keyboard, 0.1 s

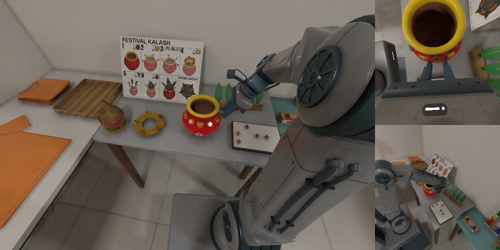R 151 438 433, -45 89 8, 17 0 98, 26. Base. Camera 557, 0 77 64, 100 0 0

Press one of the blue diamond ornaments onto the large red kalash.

> d14 r6 s2 k3 e4 l1
